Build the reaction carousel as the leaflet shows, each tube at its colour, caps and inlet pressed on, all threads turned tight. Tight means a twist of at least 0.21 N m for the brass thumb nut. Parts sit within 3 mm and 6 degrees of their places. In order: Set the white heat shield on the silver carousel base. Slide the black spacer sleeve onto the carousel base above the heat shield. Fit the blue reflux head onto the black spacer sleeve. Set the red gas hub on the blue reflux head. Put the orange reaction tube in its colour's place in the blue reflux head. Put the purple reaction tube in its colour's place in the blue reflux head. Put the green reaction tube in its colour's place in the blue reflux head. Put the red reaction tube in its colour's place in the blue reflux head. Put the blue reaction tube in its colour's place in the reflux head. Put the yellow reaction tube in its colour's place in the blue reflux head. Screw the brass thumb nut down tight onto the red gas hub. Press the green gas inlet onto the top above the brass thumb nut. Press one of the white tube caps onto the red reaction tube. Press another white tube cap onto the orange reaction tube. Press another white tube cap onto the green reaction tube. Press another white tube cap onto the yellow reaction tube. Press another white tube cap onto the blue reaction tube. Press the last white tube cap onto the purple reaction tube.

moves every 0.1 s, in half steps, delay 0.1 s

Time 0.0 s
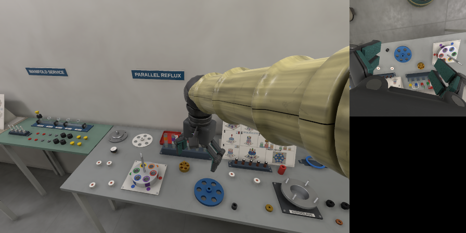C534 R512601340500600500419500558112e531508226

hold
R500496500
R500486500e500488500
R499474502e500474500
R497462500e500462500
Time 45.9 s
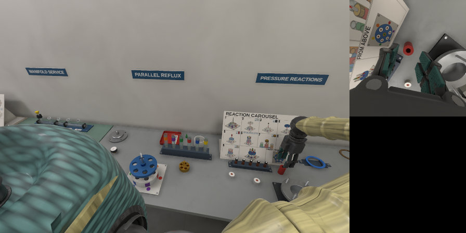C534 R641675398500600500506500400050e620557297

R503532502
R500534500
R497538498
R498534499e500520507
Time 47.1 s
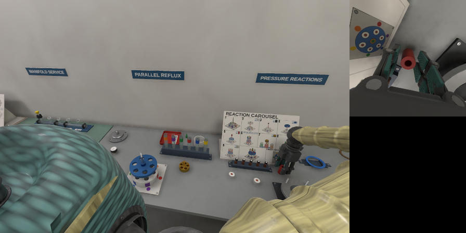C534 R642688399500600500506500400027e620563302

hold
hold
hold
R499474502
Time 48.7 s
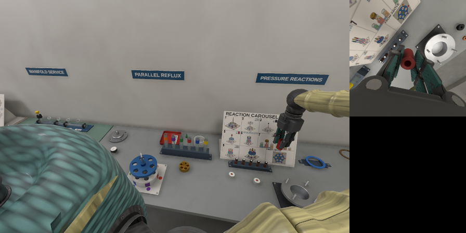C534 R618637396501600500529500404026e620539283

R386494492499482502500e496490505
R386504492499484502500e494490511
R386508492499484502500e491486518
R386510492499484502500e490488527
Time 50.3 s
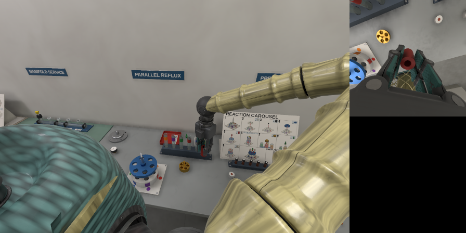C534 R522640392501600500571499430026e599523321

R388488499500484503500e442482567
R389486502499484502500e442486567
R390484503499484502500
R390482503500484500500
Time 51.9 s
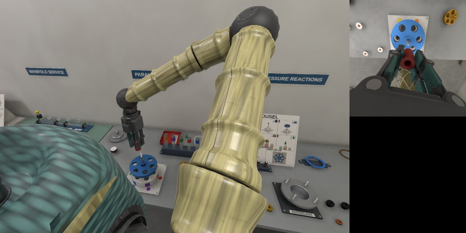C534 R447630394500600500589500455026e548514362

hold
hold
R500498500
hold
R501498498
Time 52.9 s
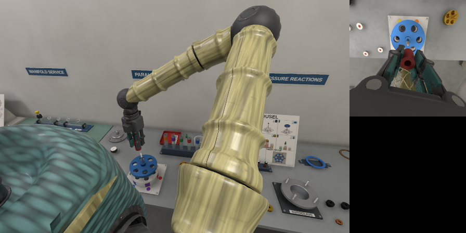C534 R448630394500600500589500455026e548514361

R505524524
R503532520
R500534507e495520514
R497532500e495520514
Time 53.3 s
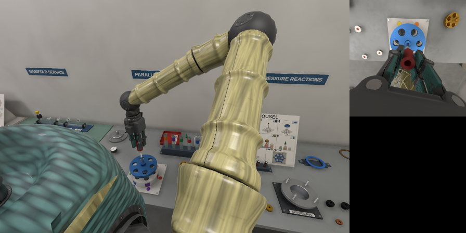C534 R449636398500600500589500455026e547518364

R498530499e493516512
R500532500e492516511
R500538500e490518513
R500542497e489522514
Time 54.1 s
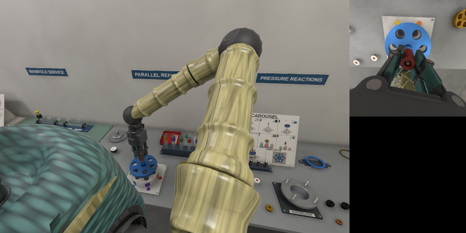C534 R448655398500600500589500455026e543528371

R501528498e491514508
R500512500e496508505
hold
R500500500
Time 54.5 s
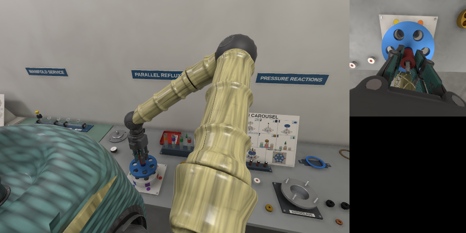C534 R448659398500600500589500455026e542530372

hold
R500500500500500500520
hold
hold
hold
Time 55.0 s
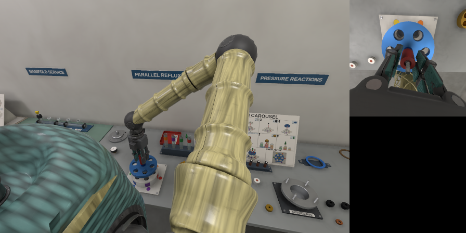C534 R448659398500600500589500455047e542530372

R498496499
R498476499
R500452500
R503424502e519460474
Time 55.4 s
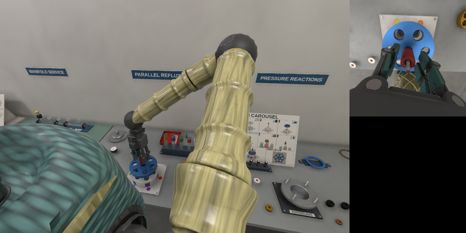C534 R448655398500600500589500455046e543527370

R507410510500498500500e526460469
R522420537500494500500e534474471
R538442563498490499491e538494479
R550470583498486499500e536512489
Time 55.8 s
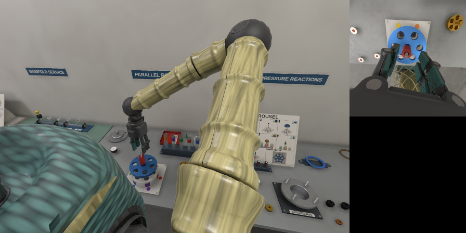C534 R452638403500600500591500458046e550521364

R554492591500486500500e534528498
R554512591500486500500e526538505
R554524591500484500500e520546510
R553538590501484498500e512548514
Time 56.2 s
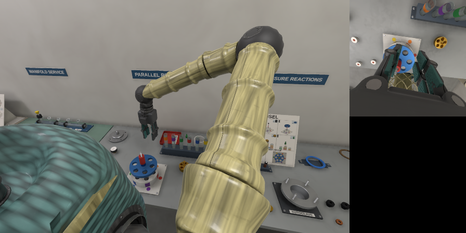C534 R463637422500600499595500468037e556529365

R550544587501486498500e507552518
R544544578503488500500e502548517
R538540566503490500500e501546516
R527532548e499534512
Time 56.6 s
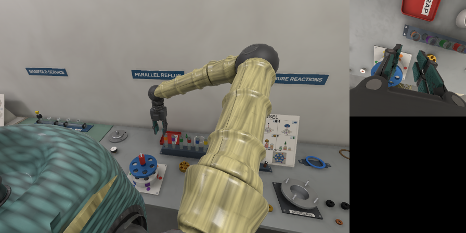C534 R474646440500600499597500477037e557540368

R517522530501496498500
R506510515
hold
hold
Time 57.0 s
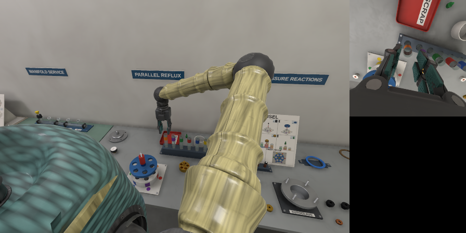C534 R478650445500600499598500480037e557543370

hold
hold
R500500500
R500502500
hold
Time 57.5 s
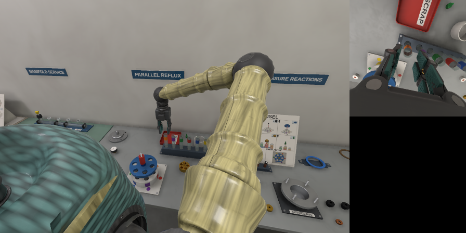C534 R478650445500600500598500480037e556543370

hold
hold
R499512502
R499524502
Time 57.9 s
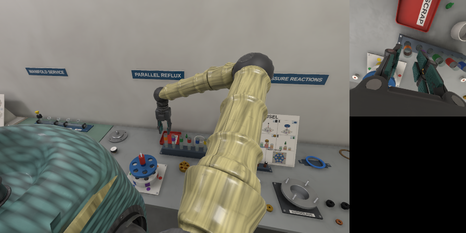C534 R478650445500600500598500480037e556543370

R499530502
R499532502
R500536500
R500538500e501526506
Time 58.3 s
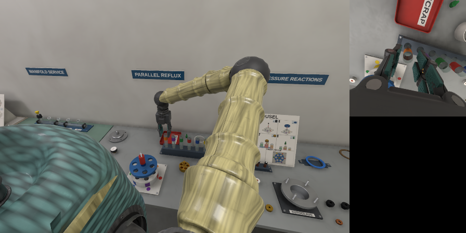C534 R477658446500600500598500480037e555547372

R500534500
R500526500
R500512500
hold
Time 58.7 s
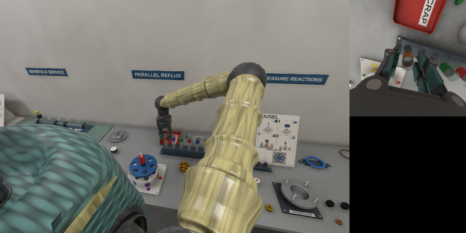C534 R478664446500600500598500480037e555550373

hold
R500500500500500500472
hold
hold
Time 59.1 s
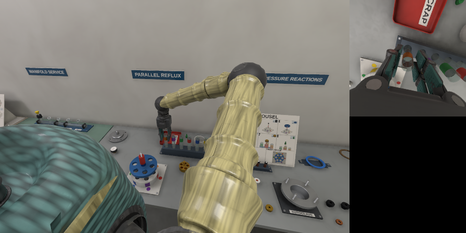C534 R478664446500600500598500480023e555550373

hold
hold
hold
R500474500
R498446499
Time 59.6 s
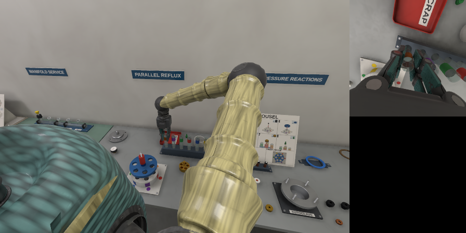C534 R478662446500600500598500480020e555549372

R498416499e509456484
R496402492e517452478
R485400474
R471412448
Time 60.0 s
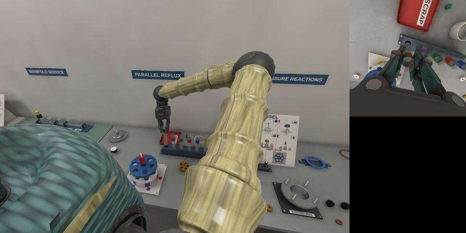C534 R477645445500600500598500480020e557542369

R458428429e506442475
R454444415e505452476
R451464408e500456480
R451476406e495460484
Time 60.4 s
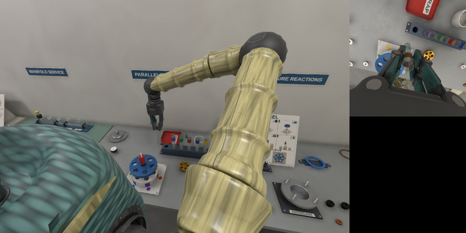C534 R467630426501600501598500480020e558526363

R452488411e493470490
R457500420
R469506442
R482508461
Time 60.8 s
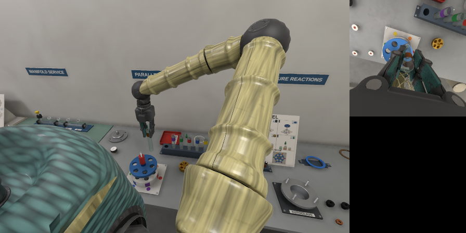C534 R458629410501600501598499480020e555520361

R490506480
hold
hold
hold
R500520500
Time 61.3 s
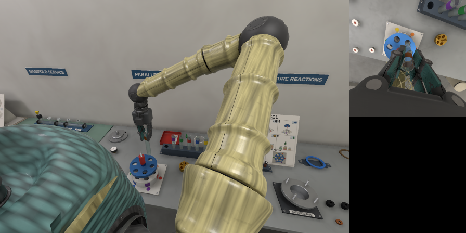C534 R457630407500600500598500480020e554520361

R502540501e500524513
R502548501e501530516
R500546500
R498544499
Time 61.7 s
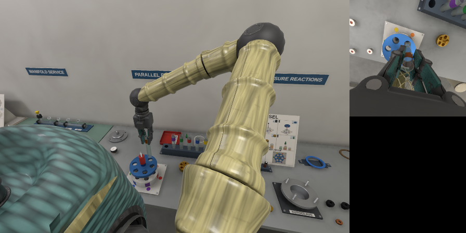C534 R457638408500600500598499480020e554525364

R498546499
R500556500e495532516
R500566500e496538519
R501564498e494534518
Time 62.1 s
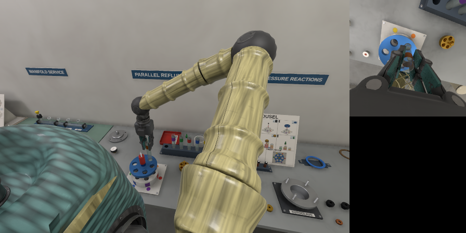C534 R457649408500600500598499480020e552532368

R498552499502500501500e491530516
R498540499
R500528500
R500514500
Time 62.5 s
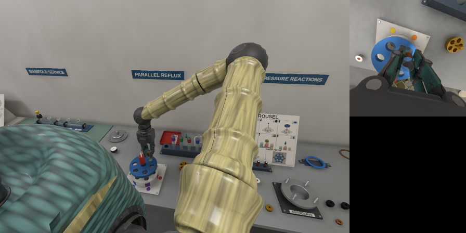C534 R457660408500600500598500480020e550537371

hold
hold
R500500500500500500513
hold
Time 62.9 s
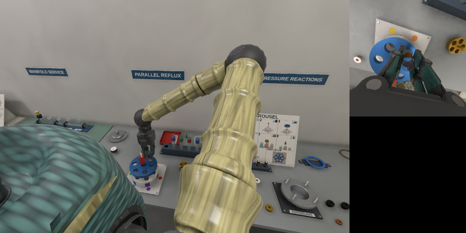C534 R457661407500600500598500480020e550537371

hold
hold
R498496499
R500476500
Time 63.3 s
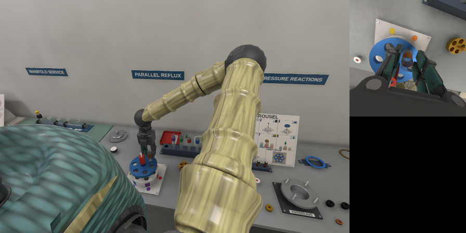C534 R457661408500600500598500480033e550537371

R502452501
R508430509e520466477
R518420519e528466473
R540434540e535478474
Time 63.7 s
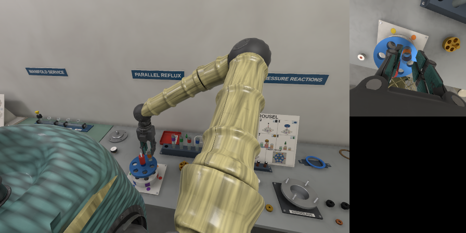C534 R458650409500600501598500480033e554530366

R558456563500500500504e537496478
R568484576e536516485
R571502578e530526493
R571518578e523532500
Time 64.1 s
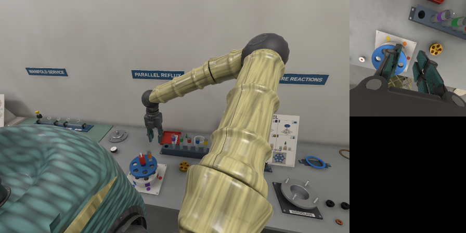C534 R471642422500600500598500480037e562532363

R568526576e516536505
R560528570e512536507
R550526560e507532508
R538522543e504524505
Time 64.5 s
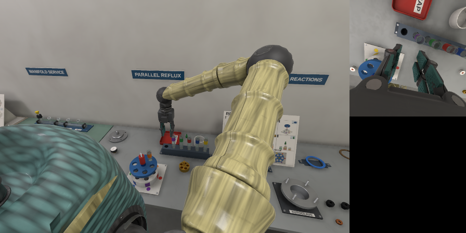C534 R485647438500600500598500480037e565539364

R524514528e502516504
R512506514
R502502504
hold
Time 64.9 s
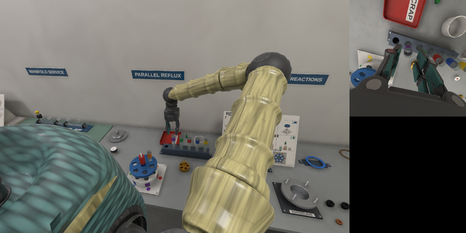C534 R490650443500600500598500480037e565542364

hold
R500510500
R499522502
R499530502
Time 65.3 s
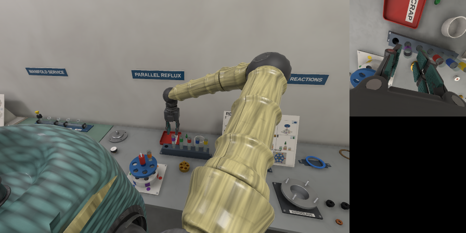C534 R490651443500600500598500480037e565543365

R500532500
R498536499
R498538499e500526507
R498534499
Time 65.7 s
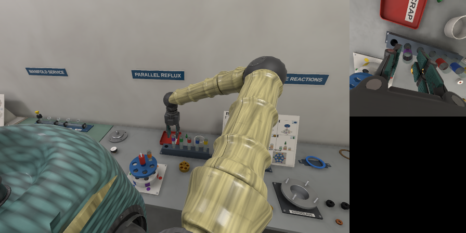C534 R490659443500600500598500480037e564547367

R500526500
R500514500
hold
hold
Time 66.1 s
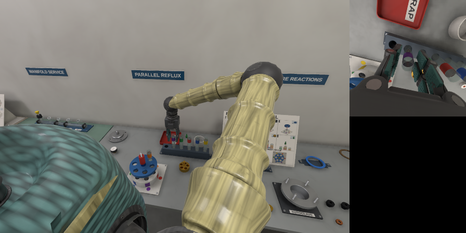C534 R490664443500600500598500480037e564549367

R500500500500500500472
hold
hold
hold
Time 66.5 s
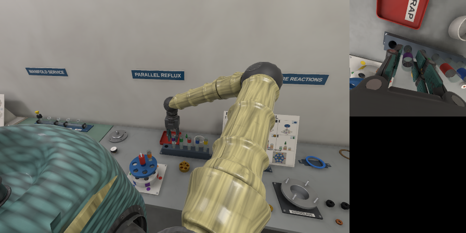C534 R490664443500600500598500480021e564549367

hold
hold
R500476500
R500452500
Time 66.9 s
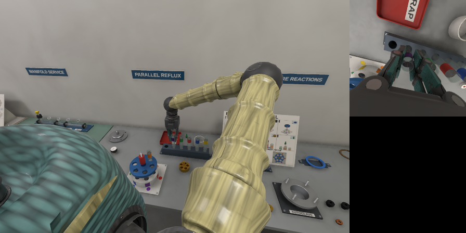C534 R490662443500600500598500480020e564548367

R498426499e509462484
R496410495e510456480
R492408481e511448476
R486418462e512448474
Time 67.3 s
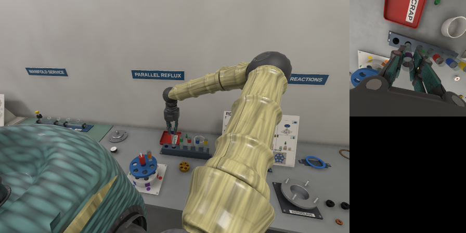C534 R489645442500600501598500480020e566538363

R476432439e512446471
R468446423e512452471
R464456415e508456473
R459462414e502456477
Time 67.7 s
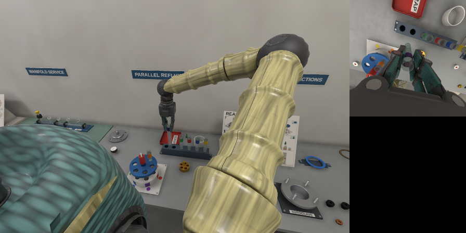C534 R483632427500600501598500480020e568527356

R455470414e499462482
R450476410e492466487
R446482412e486470492
R442488414e478472499
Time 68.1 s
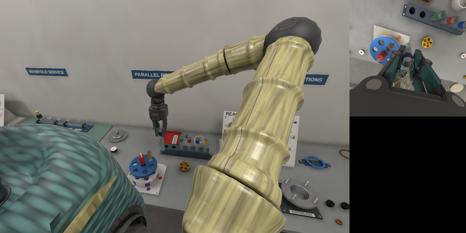C534 R472627408500600501598500480020e567519353

R437496418e471476506
R435504424e463480512
R438510436e458488519
R443514450
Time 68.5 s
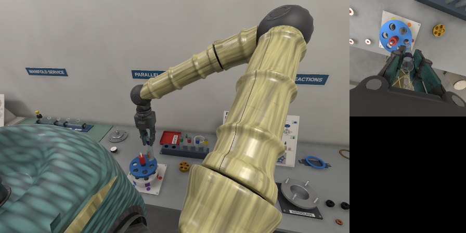C534 R459627392500600501598500480020e559514355

R458516463
R472514477
R487508488
hold
